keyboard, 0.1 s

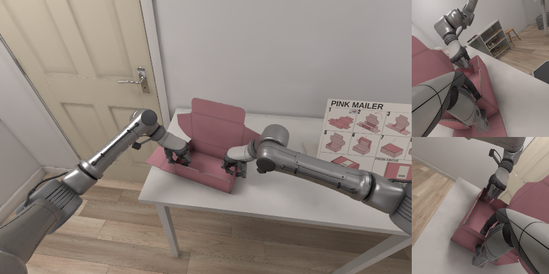R 107 601 452, 4 100 -1, -89 4 46, 1, tips 17 36 121, 21 57 120, 7 49 64, -11 47 60. L -101 607 504, 10 99 -2, -97 10 21, 7, tips 17 -32 123, 19 -65 124, 7 -47 79, -11 -43 71. Base. Camera 644, 0 67 74, 100 0 0

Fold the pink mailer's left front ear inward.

R> x1 L> f4 x4 index 0 2 0
